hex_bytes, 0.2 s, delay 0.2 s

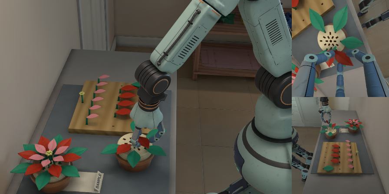R 8 815 910, -9 98 16, 45 18 -87, 36, tips 0 -25 146, 23 13 147, -24 13 147. Base. Camera 976, 1 59 81, 100 -2 0

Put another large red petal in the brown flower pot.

80E807801800800800D9B800800800800800800800800800800800800
